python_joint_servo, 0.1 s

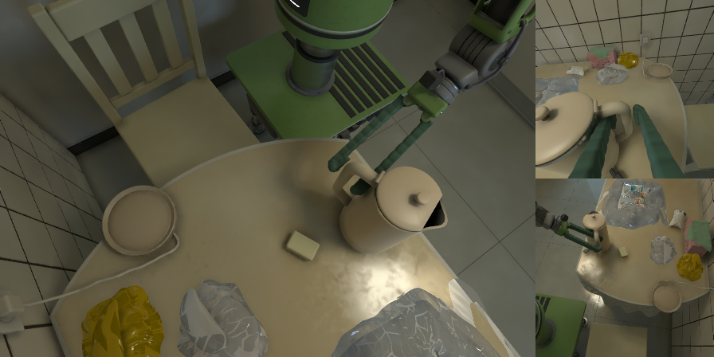R joints -82 49 119 -96 49 -15, 382 487 957, 77 10 -63, 14 -99 0, 43. Torso joints 100. Camera 686 585 1582, -23 -27 -93, -84 54 5
arm.servo_j([-1.425, 0.859, 2.077, -1.680, 0.847, -0.269])
arm.gripper.move(0.043)
torso.move(0.100)

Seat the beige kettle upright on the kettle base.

arm.servo_j([-1.425, 0.859, 2.076, -1.679, 0.847, -0.270])
arm.gripper.move(0.004)
